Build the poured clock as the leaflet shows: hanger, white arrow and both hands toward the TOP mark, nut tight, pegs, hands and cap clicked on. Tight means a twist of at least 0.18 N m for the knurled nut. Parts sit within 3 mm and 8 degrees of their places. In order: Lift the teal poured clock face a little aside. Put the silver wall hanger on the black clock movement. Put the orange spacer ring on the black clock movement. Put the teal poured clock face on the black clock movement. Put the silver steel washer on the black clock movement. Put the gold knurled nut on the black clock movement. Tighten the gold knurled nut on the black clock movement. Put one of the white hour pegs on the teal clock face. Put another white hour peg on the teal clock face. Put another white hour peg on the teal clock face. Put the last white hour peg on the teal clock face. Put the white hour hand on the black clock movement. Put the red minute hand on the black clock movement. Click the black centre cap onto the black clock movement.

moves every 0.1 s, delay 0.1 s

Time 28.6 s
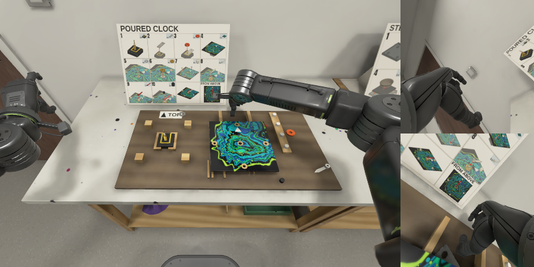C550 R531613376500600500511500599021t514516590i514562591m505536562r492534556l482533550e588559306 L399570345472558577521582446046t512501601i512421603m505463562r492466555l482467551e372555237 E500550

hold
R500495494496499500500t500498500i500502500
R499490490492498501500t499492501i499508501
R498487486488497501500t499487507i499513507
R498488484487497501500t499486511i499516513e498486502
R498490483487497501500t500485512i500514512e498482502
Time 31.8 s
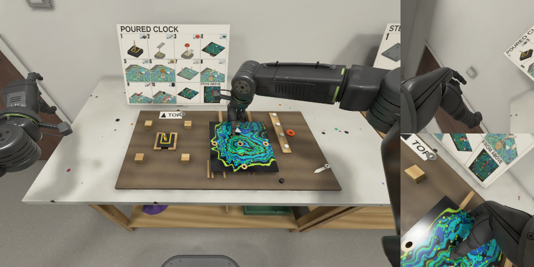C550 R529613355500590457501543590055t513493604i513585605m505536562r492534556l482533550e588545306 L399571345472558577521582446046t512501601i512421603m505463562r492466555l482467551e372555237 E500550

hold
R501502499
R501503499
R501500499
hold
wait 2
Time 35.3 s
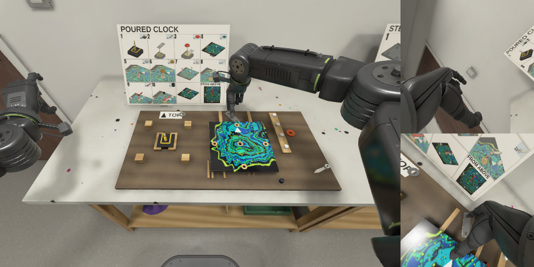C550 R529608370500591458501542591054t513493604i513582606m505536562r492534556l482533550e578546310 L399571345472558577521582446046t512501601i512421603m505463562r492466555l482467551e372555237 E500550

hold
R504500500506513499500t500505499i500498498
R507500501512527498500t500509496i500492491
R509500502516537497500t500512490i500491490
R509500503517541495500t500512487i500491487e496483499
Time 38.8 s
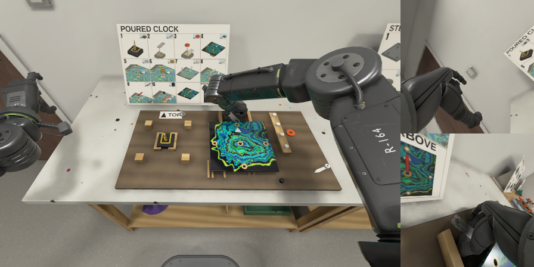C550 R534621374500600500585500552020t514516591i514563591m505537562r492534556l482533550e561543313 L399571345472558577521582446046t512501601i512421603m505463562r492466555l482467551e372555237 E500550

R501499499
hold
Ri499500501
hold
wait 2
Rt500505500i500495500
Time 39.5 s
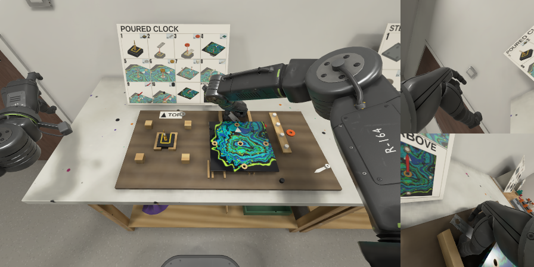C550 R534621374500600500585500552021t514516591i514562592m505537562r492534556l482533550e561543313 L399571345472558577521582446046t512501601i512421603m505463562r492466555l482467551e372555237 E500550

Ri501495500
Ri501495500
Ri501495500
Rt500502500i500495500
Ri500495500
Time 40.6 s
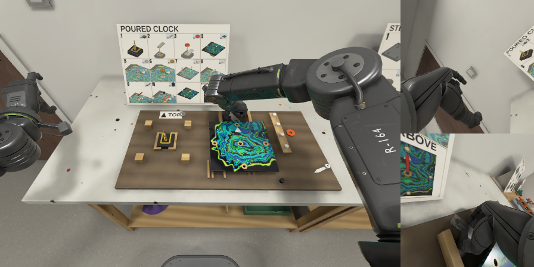C550 R534621374500600500585500552011t514522591i515554592m505537560r492534554l482533549e561543313 L399571345472558577521582446046t512501601i512421603m505463562r492466555l482467551e372555237 E500550

R501501499i501493497m500500497r500500498l501500498
Rr500500498
Rm500500497r500500498l500500498
hold
Rm500500498r500500498l500500498
Rm500500498r500500498
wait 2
R501495499m500501499r500501499l500501499
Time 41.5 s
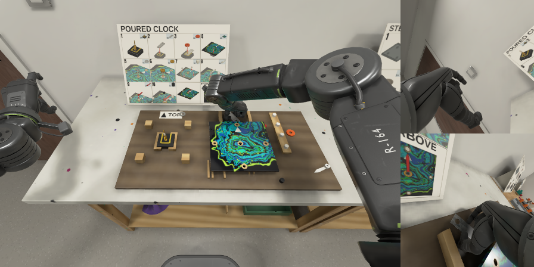C550 R534621374500600500585500552011t514522591i515554592m505537554r492533549l482533545e561543313 L399571345472558577521582446046t512501601i512421603m505463562r492466555l482467551e372555238 E500550

R501490499
R501480499
R500472498501498500500
R491468494500488500500m500500499r499501499l500501499
R481469490500476500500
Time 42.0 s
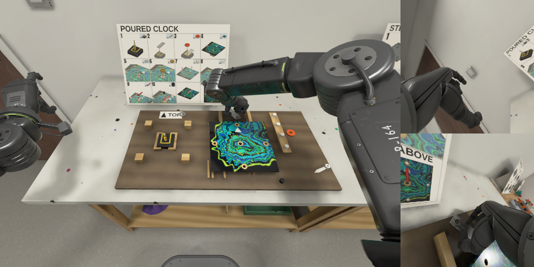C550 R533615374500600500585500553011t514522591i515554592m505538553r492534548l482534544e563540313 L399571345472558577521582446046t512501601i512421603m505463562r492466555l482467551e372555237 E500550

R471476486500464499500e510475493
R465483484500456500500e511478493
R461488482500452500500e510483494
R459491482499451500500r500501499e511487494
R459492481499450500500e510491495
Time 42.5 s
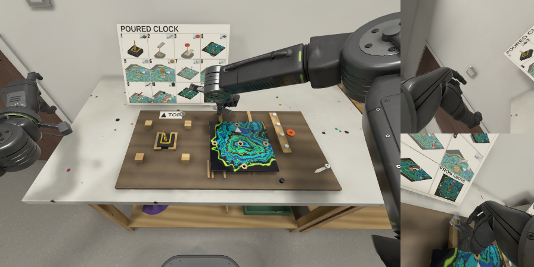C550 R520607369501600500545499589011t514522591i515554592m505538552r491535547l482535543e567530310 L399571345472558577521582446046t512501601i512421603m505463562r492466555l482467551e372555237 E500550

R459492481499450500500e510494496
R459491481500449501500e509497497
R459491482500449501500e507499498
R459492482500449501500e503501500
R459492482500450501500e499502501
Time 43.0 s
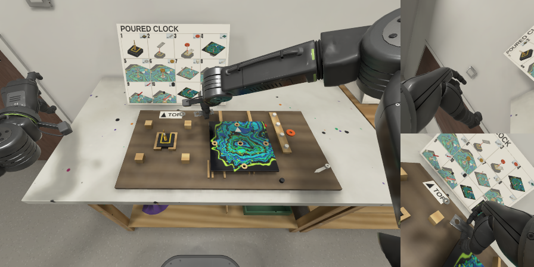C550 R503603361501600500476500597011t514522591i515554592m505538552r491536547l482535543e570527309 L399570345472558577521582446046t512501601i512421603m505463562r492466555l482467551e372555237 E500550

R459492482500450501500
R459492482500450501500
R459493483500449501500
R458494483500449502500
R458497483499449502500
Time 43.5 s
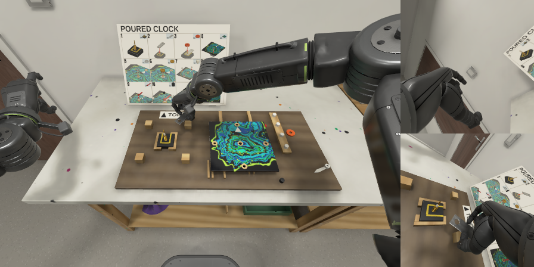C550 R486601354502600500418502557011t514522591i515554592m505538552r491536547l482535543e569530310 L399571345472558577521582446046t512501601i512421603m505463562r492466555l482467551e372555237 E500550

R459499483499451502500
R467506485499460502500
R477511489499471502500
R488511493500484501500
R495506496500492501500
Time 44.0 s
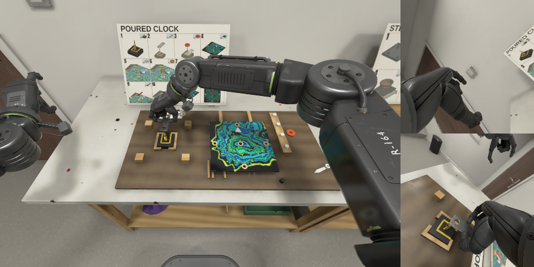C550 R472603349501600500400501503011t514522591i515554592m505538552r491536547l482535543e560547314 L399571345472558577521582446046t512501601i512421603m505463562r492466555l482467551e373555237 E500550

hold
hold
R501500499
hold
R502500499500501500500
R503502500500502500500
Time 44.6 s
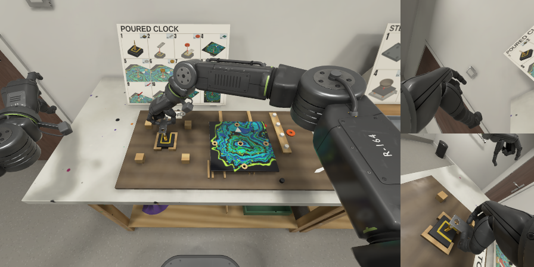C550 R471604348500600500400500499011t514522591i515554592m505538552r491536547l482535543e558550314 L399571345472558577521582446046t512501601i512421603m505463562r492466555l482467551e373555237 E500550

R503504501
R503508500
R502511500e499503500
R501513499
R501512499
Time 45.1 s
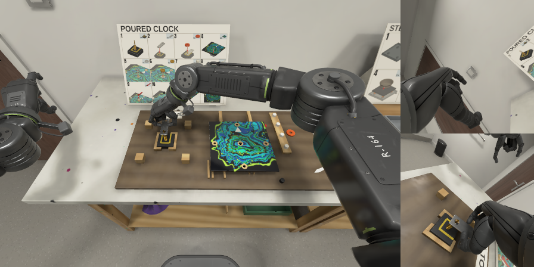C550 R472607349500600500400500501011t514522591i515554592m505538552r491536547l482535543e558551314 L399571345472558577521582446046t512501601i512421603m505463562r492466555l482467551e372555237 E500550

R501510499
R501508499
R501506499
R501505499
hold
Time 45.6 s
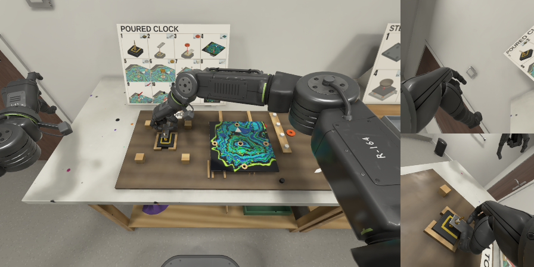C550 R472611349500600500400500501011t514522591i515554592m505538552r491536547l482535543e558553314 L399571345472558577521582446046t512501601i512421603m505463562r492466555l482467551e372555237 E500550

hold
hold
hold
R501500499
R501502499
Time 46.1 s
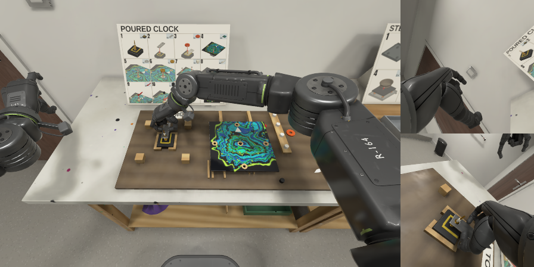C550 R472612349500600500400500501011t514522591i515554592m505538552r491536547l482535543e558554314 L399571345472558577521582446046t512501601i512421603m505463562r492466555l482467551e373555237 E500550

R501505498
R501506498
R501507499
R501506499
R501506499
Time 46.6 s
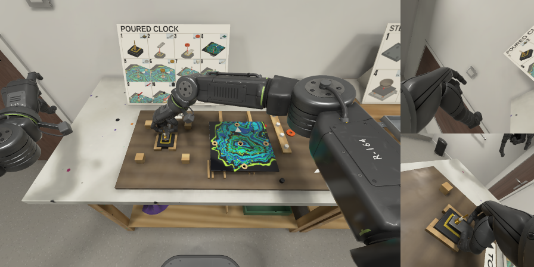C550 R472614349500600500400500501011t514522591i515554592m505538552r491536547l482535543e557555314 L399571345472558577521582446046t512501601i512421603m505463562r492466555l482467551e373555237 E500550

R501506499
R501505499
R501504499
R501503499
R501503499
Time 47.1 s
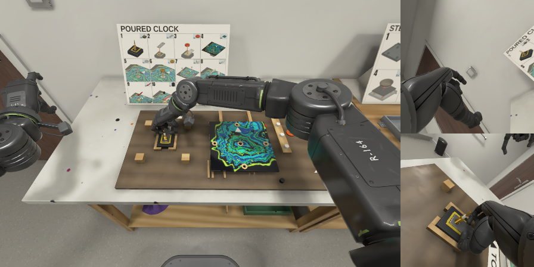C550 R472616349500600500400500501011t514522591i515554592m505538552r491536547l482535543e557557314 L399571345472558577521582446046t512501601i512421603m505463562r492466555l482467551e373555237 E500550

hold
R501502499
R501499499
hold
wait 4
Rt500505497i501495498
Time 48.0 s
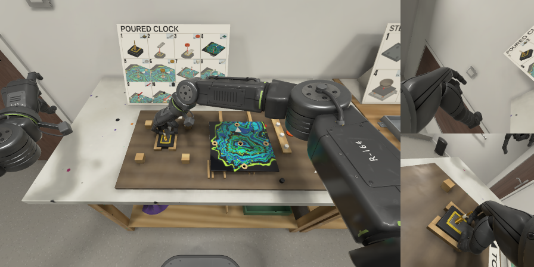C550 R472617349500600500400500501011t514522591i515554592m505538552r491536547l482535543e557557314 L399571345472558577521582446046t512501601i512421603m505463562r492466555l482467551e373555237 E500550

Rt500502499i500498499
Rt500499500i500501500
Rt500498500i500501500
Ri500502500
Rt500499500i500503500m500500501r500500501l500500501
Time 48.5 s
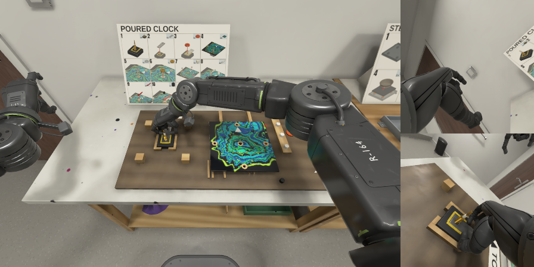C550 R472617349500600500400500501012t514521591i515555592m505538552r491536547l482535543e557557314 L399571345472558577521582446046t512501601i512421603m505463562r492466555l482467551e373555237 E500550

hold
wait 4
R500499499
R498499499
hold
Rm500499504r500500501l500500501
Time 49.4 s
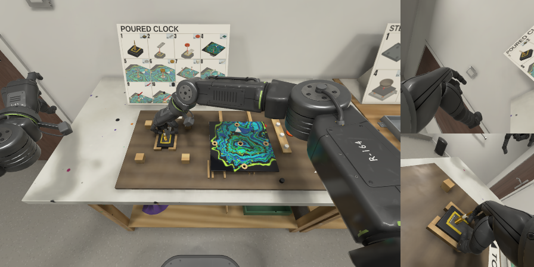C550 R472617349500600500400500501014t514521591i515558592m505538553r491536548l481535544e557557314 L399571345472558577521582446046t512501601i512421603m505463562r492466555l482467551e372555237 E500550

R503499498t500501500m500499506r500497503l501498504
R506499498m500499506r500498506l500499503
R507499499m500500505
Rl500500501
R501499499m500500502r500500502l500500501
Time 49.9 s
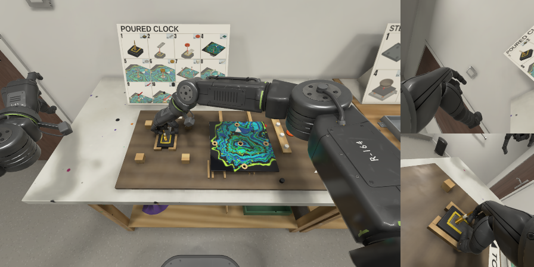C550 R472617349500600500400500501013t514521591i515558592m505536560r492533553l481534547e558557314 L399571345472558577521582446046t512501601i512421603m505463562r492466555l482467551e373555237 E500550

R498499499
Rm500500501l500500501
Rr500500501l501500501
Rl501499502
hold
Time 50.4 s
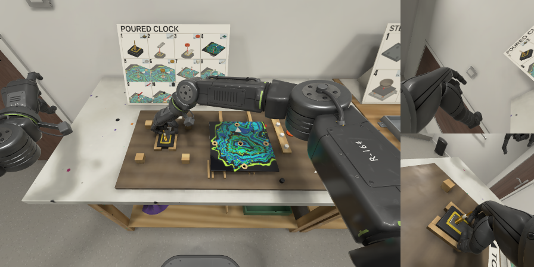C550 R472617349500600500400500501013t514522591i515558592m505537562r492533555l482533549e557557314 L399571345472558577521582446046t512501601i512421603m505463562r492466555l482467551e373555237 E500550

hold
Rt500496500i499503500
hold
hold
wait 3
R501494499
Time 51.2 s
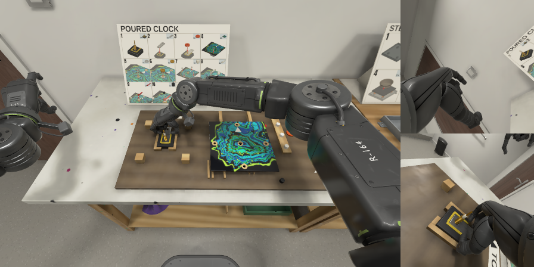C550 R472617349500600500400500501018t514518591i514561592m505537562r492533556l482533550e557557314 L399571345472558577521582446046t512501601i512421603m505463562r492466555l482467551e373555237 E500550

R501484499
R501473499
R501466498
R501464498
R501463499e500478500
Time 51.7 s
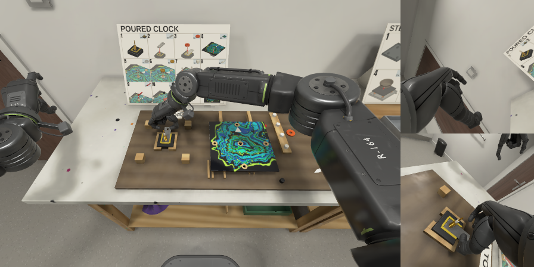C550 R472608349500600500400500501018t514518591i514561592m505537562r492533556l482533550e558554314 L399571345472558577521582446046t512501601i512421603m505463562r492466555l482467551e373555237 E500550

R501469499e499482500
R501479499
hold
hold
hold
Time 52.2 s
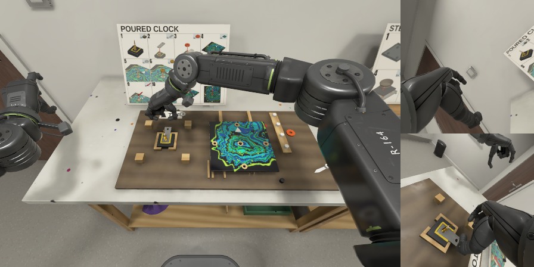C550 R472599349500600500400500501018t514518591i514561592m505537562r492533556l482533550e559547314 L399571345472558577521582446046t512501601i512421603m505463562r492466555l482467551e373555237 E500550

hold
B500503500
B501513499
B501527497
B502538496
B502542496
